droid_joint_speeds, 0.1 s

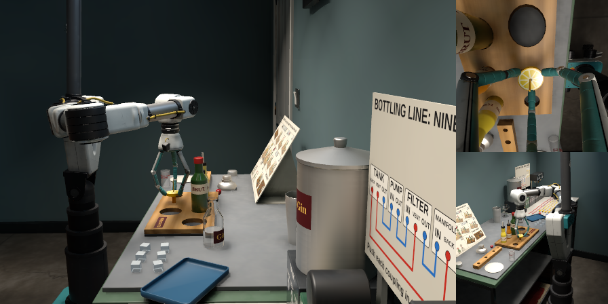R joints 104 65 -94 123 -84 91 90, 399 -222 73, 0 0 -100, -85 53 0, 43, tips 0 -30 198, 23 13 199, -24 13 199. Torso joints 288. Base. Camera 616 -1605 481, -2 98 -19, 100 2 -2

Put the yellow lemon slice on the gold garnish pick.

[0.00, 0.00, 0.00, 0.00, 0.00, 0.00, 0.00, 0.74, 0.000, -0.015, 0.002, 0.015, 0.003, 0.000, 0.000, 0.000, 0.000, 0.000, 0.000, 0.000, 0.00]
